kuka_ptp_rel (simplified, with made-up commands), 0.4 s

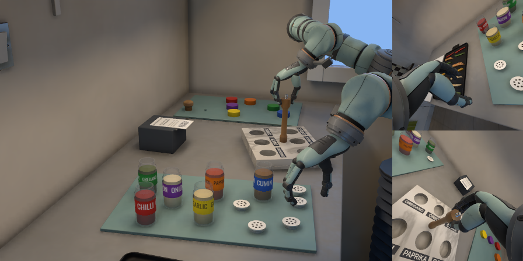R joints 113 84 -73 133 120 -120 141, 460 -230 157, 1 1 -100, 89 -46 0, 17, tips 8 23 104, 20 54 105, 4 52 104. L joints 107 63 -79 76 101 -76 62, 696 239 139, 0 0 -100, -100 0 0, 55, tips 12 -5 104, 20 -73 106, 5 -73 105. Torso joints 155. Base. Camera 1140 851 530, -33 -88 -35, -93 36 -1

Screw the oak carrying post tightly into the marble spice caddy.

R: PTP_REL {A1 -0.30, A2 0.33, A3 0.08, A4 0.46, A5 -0.19, A6 0.40, A7 0.09}
R: GRIP(2.5)
R: SET_thumb({thumb_x 1.0, thumb_y -2.0, thumb_z 1.0})
R: SET_index({index_x -0.7, index_y 1.0, index_z 1.0})
L: GRIP(55.0)
